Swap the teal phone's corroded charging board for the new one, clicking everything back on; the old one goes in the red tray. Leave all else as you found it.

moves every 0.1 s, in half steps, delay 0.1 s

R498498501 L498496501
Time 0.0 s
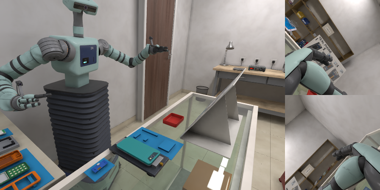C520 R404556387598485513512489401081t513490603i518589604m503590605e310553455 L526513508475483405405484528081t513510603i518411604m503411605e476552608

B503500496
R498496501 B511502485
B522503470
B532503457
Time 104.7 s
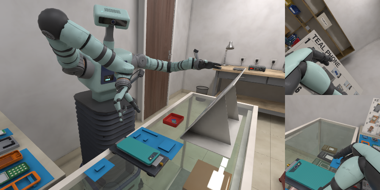C520 R486566376548580464440500420059t513489603i513587605m505536562e427491385 L589530455464483408409484539081t513510603i518411604m503411605e556554569

R481482505
hold
hold
hold
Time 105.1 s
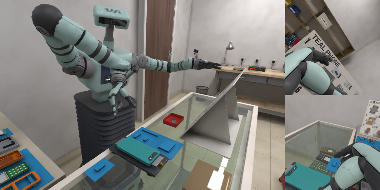C520 R483563377549579462439500421061t513489603i513589604m505536562e422488386 L589530455464483408409484539081t513510603i518411604m503411605e556554569

hold
hold
hold
hold
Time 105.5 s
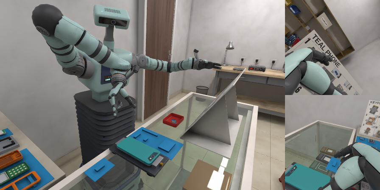C520 R483563377548579462439499421061t513489603i513589604m505536562e422488386 L589530455464483408409484539081t513510603i518411604m503411605e556554569

hold
hold
hold
hold
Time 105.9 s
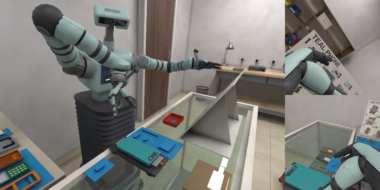C520 R483563377548579462439499421061t513489603i513589604m505536562e422488386 L589530455464483408409484539081t513510603i518411604m503411605e556554569

done
